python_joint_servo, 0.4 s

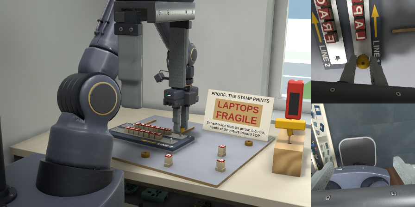R joints -24 11 13 90 -18 92 38, 364 -98 337, 0 0 -100, 0 -100 0, 110. L joints 63 15 -21 102 4 45 76, 120 600 64, 0 -1 -100, 33 94 -1, 24. Torso joints 530. Base. Camera 553 -505 427, -41 88 -24, 90 43 1
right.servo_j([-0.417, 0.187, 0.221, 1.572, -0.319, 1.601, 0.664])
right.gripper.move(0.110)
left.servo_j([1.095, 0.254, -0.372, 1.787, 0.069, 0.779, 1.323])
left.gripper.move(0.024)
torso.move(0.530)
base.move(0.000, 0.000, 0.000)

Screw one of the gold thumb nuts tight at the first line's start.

right.servo_j([-0.417, 0.187, 0.221, 1.572, -0.319, 1.602, 0.664])
left.servo_j([1.097, 0.268, -0.373, 1.787, 0.077, 0.762, 1.328])
left.gripper.move(0.013)
